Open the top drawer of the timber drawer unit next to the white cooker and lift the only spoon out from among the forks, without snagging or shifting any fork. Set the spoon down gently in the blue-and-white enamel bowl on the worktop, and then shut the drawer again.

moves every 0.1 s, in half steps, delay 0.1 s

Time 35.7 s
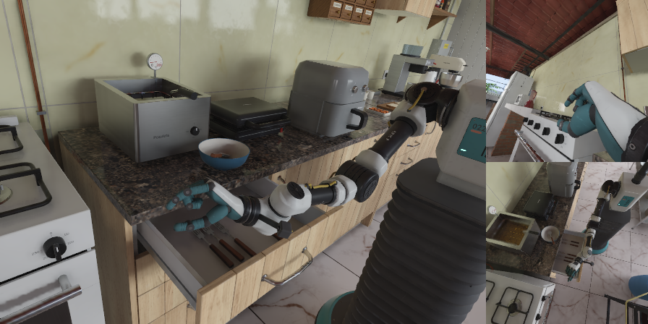C526 R481587362414525456465408517018t515524625i515570625m506544574r490540566l478539560e596593428

R544506480490538490500
R544508485489536485500
R543510490492536482500
R542512493494534478500
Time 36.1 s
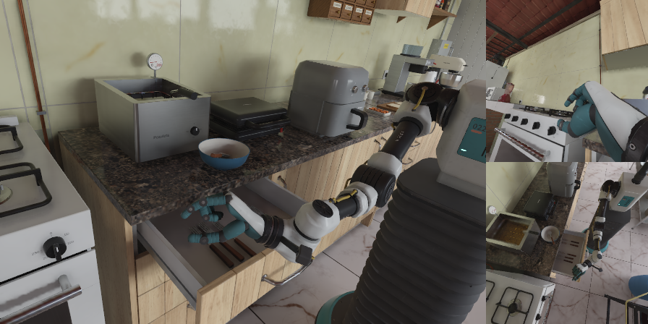C526 R490590359407531479463414534018t515524625i515570625m506544574r490540566l478539560e601589419

R543514492495532475500
R543518494497528470500
R544520496498526467500
R545522498499524466500
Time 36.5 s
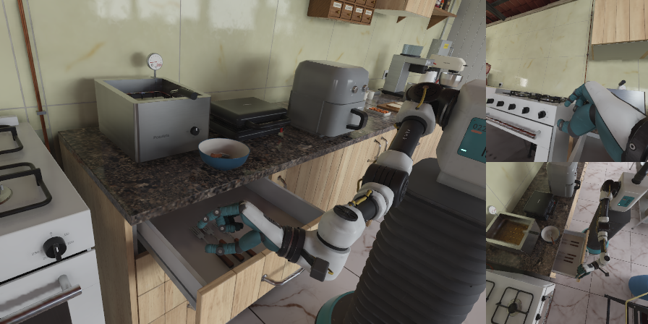C526 R497594358411546494457421544018t515524625i515570625m506544574r490540566l478539560e604584412

R546526500498520464500
R546530500500518463500
R548530500500516463500
R551530501502514462500
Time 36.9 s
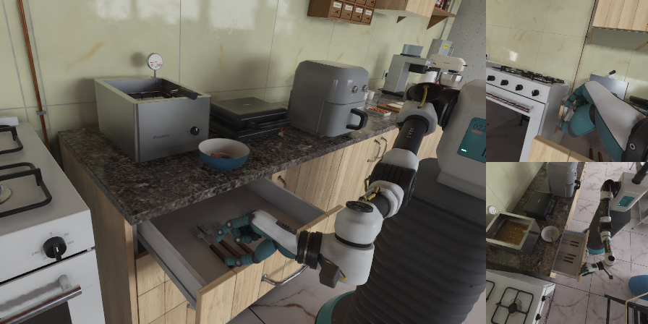C526 R507602358427568507444435552018t515524625i515570625m506544574r490540566l478539560e605580409

R553536505503512460500
R555540508503512460500
R560544512504514461500
R566550520506516462500
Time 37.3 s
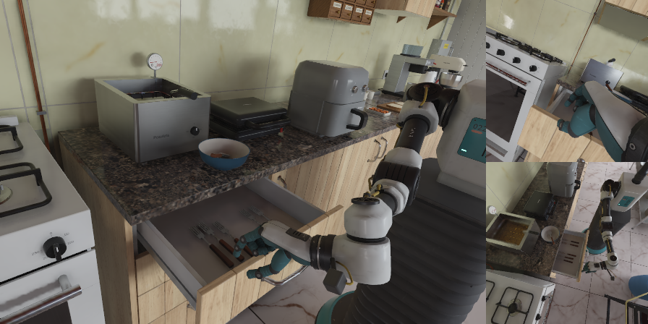C526 R517610359446583512434449556018t515524625i515570625m506544574r490540566l478539560e606580408

R571558529510518465500
R574562539512520468500
R577564548518522474500
R575560552519524480500
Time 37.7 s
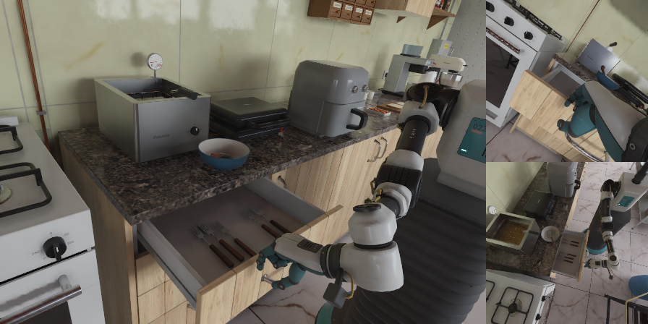C526 R532622366469592523431462562018t515524625i515570625m506544574r490540566l478539560e610584409

R569552551520524487500
R550544545517520493500
R527538535511512496500
R508528523
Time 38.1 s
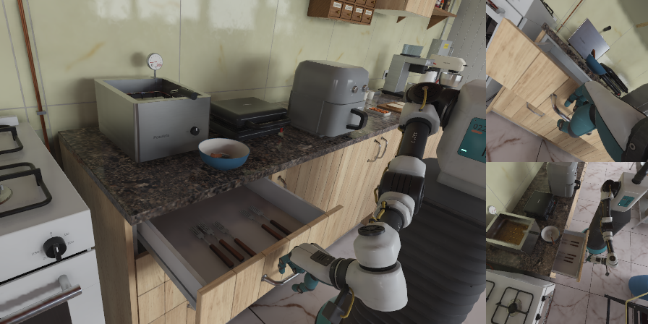C526 R544633375481591538437459566018t515524625i515570625m506544574r490540566l478539560e612588410

hold
R502500503
hold
hold
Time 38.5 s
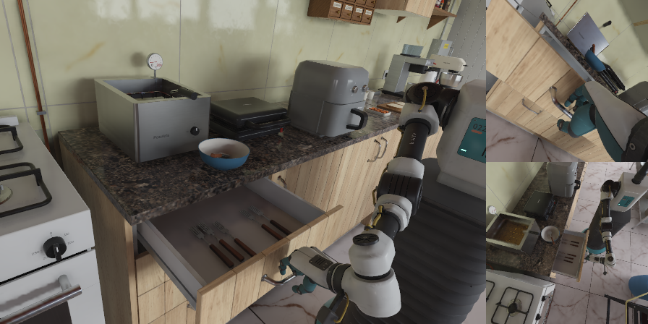C526 R544636378482590539438459567018t515524625i515570625m506544574r490540566l478539560e612589411

R498504505500502500500
R494512510t500507500i500495500
R496512509
R500502504t500506500i500495500
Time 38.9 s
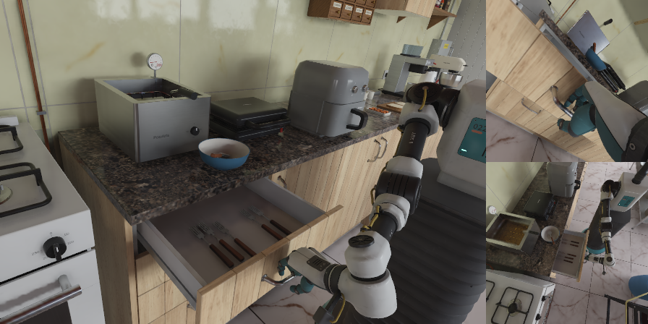C526 R543639379483590539439459567011t515529625i516566626m506544574r490540566l478539560e611588411

Rt500505500i500495500
Rt500505500i500495500
Rt500505500i500494500
Rt500505500i500494500
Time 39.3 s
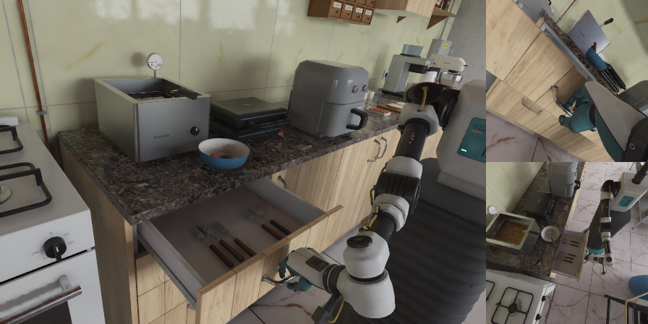C526 R543639379483590539438459567001t515535625i516559626m506544574r490540566l478539560e611588411

Rt500505500i501494500
Rt500505500i501494500
Rt500505500i501494500
R501496502t500505498i501494498l500500499
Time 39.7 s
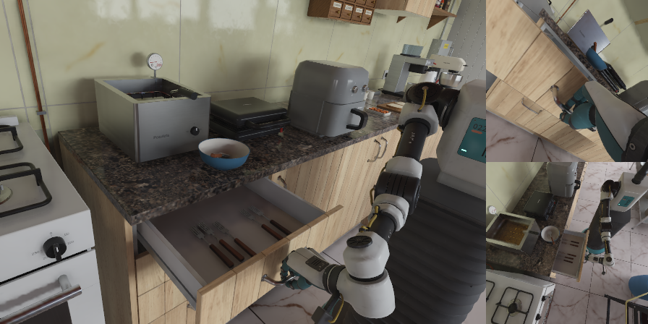C526 R543638379483590539439459567000t515540625i516555627m506544574r490540566l478539560e611588411

R498496508t502518492i504480491m500500498r500500498l501501498
R488496516501498502500t504532483i507467481m501500497r500500497l501500497
R473496533503498505500t505539478i508466477m501500497r500500497l501501497
R454494553503498510500i507470480m500500497r500500497
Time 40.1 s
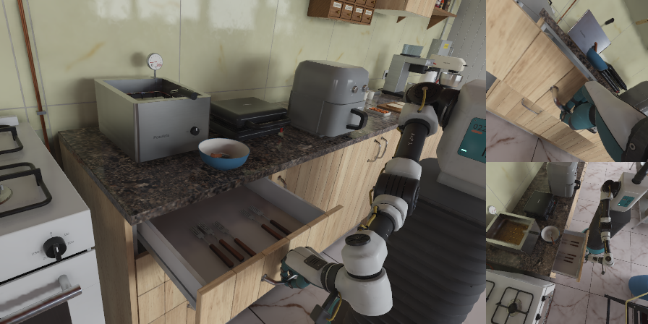C526 R542639381482590540438458566000t515539624i518547623m507544571r490540563l479539557e611591413

R435494573505498513500m500500497r500500497l501500498
R425494583505498513500t506539478m500500497r500500497l500500498
R424492586506498515500m500500497r500500497l500500498
R424492586506498515500m500500497r500501497l500500498
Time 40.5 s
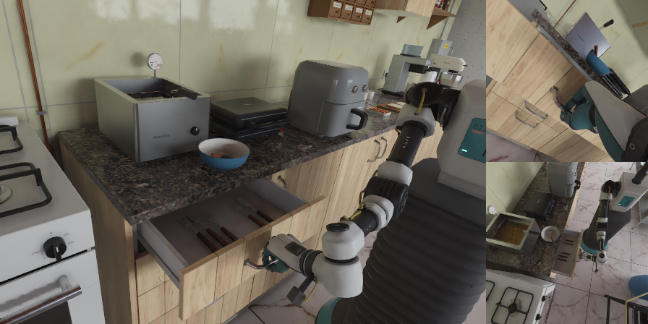C526 R526639398473586543441450564000t514539624i517547624m506544567r490540559l479540554e609598422

R425492583506496515500t506538479m500500497l500501498
R425492583505496513500m500500497r500501498l500501498
R426492585505496513500m500501498r500501498
R426492585506498515500m500501498l500501499
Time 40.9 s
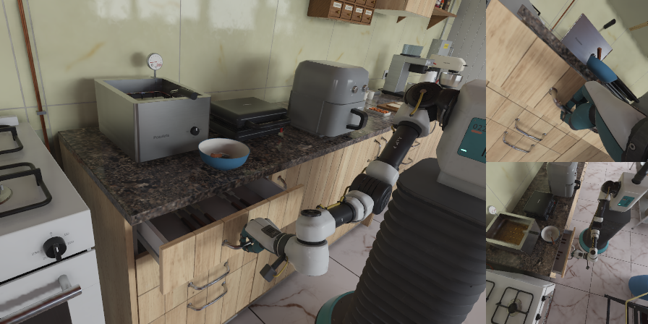C526 R514639411466583545443444561000t514539624i517547624m506544564r490541557l478541552e603602433

R427492582506498515500r500501499l500501499
R433492577505496513500r499502499
R445492565504496511500
R458492551503498510500
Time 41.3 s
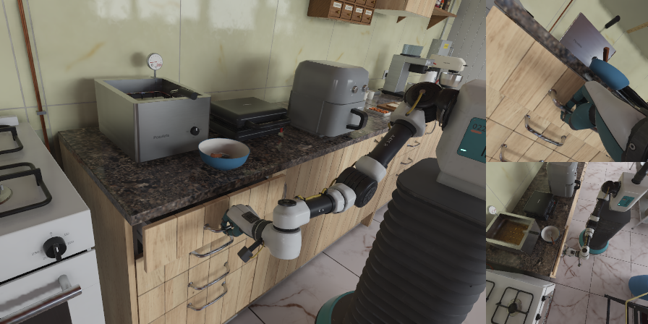C526 R499639427458578547447437557000t514540624i517547624m506545563r490543556l478542551e597602441

R472492536i506472481
R481492527
R483492523
R484492520
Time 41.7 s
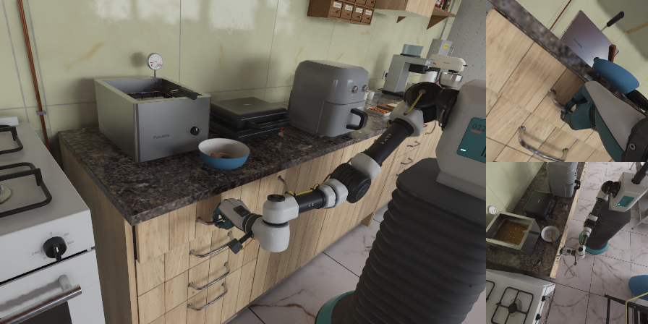C526 R495639431457577547448436557000t514540624i518547624m506545563r490543556l478542551e594601444

R484492520t507538478
R487492518
Rt506536480
R504490500
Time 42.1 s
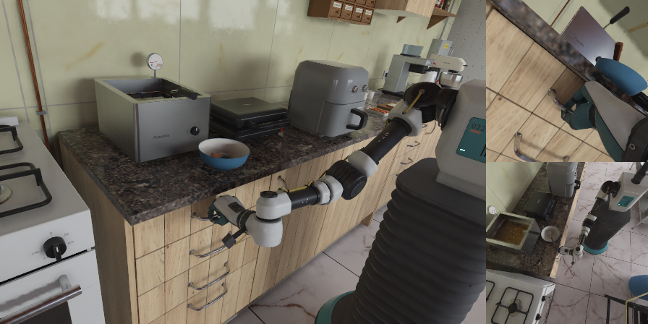C526 R493639434457577547448436557000t514542623i517549624m506545563r490543556l478542551e592600446

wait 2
Rt503519492i503483492
Rt501500500i500499500
Rt500498500i500502500
Rt500497500i500504500
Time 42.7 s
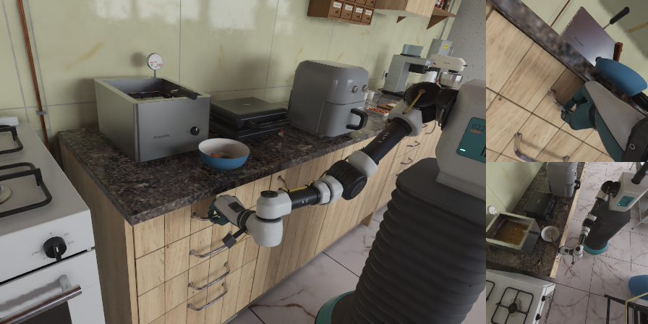C526 R493639434457577547448436557000t514540624i517551625m506545563r490543556l478542551e592600446

Rt500491500i499511500m500500502r500499502l500499501
Rt501485500i498515501m500497504r501497503l500500503
Rt501489500m500500505r500499505l500499504
R501496502i499507500m500500504r500499503l501497504
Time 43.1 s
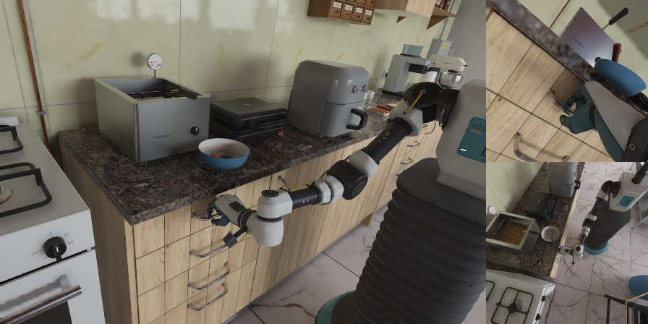C526 R493638434457577547448436557010t514528624i516564625m507543566r490541558l478541553e592600446

Rm500502505r500501505l501498505
Rm500500506r500499505
R507492496t501494500i500507500
R511486491m500499503r500500502l501500501
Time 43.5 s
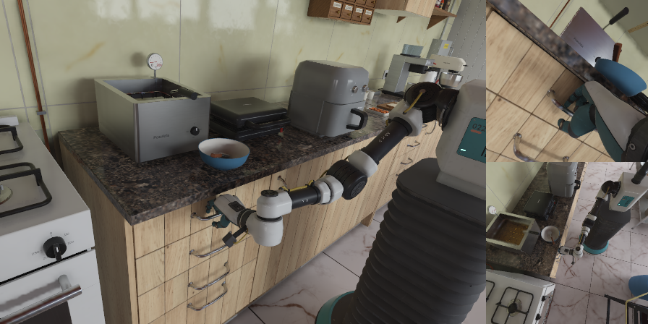C526 R493638434457577547448436557016t515525624i515568625m507544572r490541564l478539558e592600446

R520476482t500490500i500510500r500500501
R528466473l500500501
R539452462
R547438453
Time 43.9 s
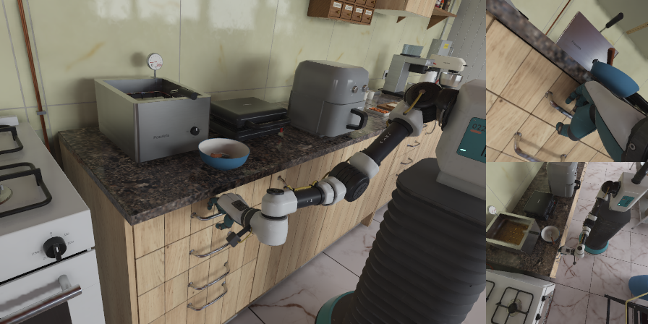C526 R498633429457577547448436557031t515515624i515579625m507543574r490540566l478539560e596603444

R553428447
R556424444
R552426446
R548432450
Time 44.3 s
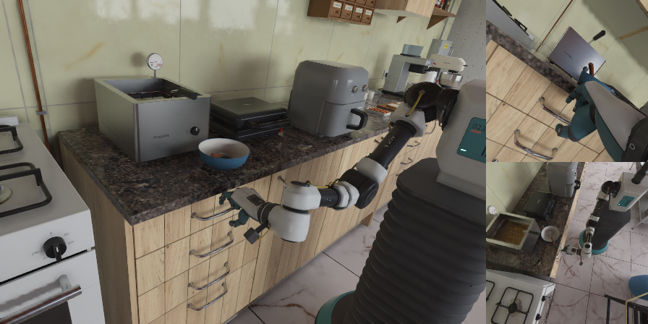C526 R506620419456577547448436557032t515514624i515579625m507543574r490540566l478539560e602604437

R539446462
R528462475
R514478488
R506490494
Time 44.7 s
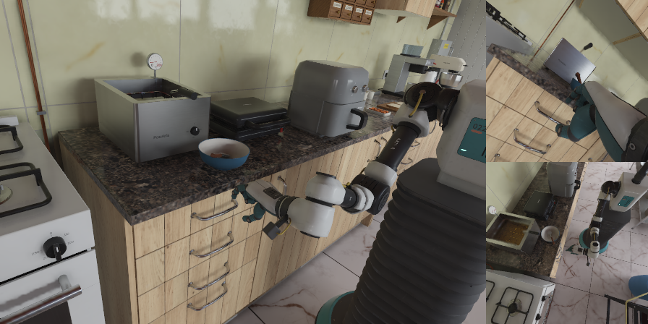C526 R513611413457577547448436557032t515514624i515579625m507543574r490540566l478539560e606604432

hold
hold
hold
hold
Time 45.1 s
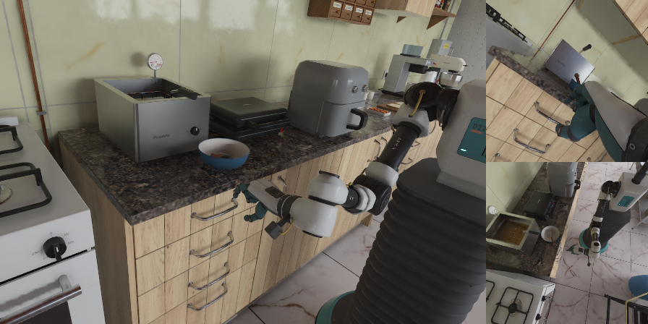C526 R513611412457577547448436557032t515514624i515579625m507543574r490540566l478539560e606604432

hold
R503496501
hold
hold
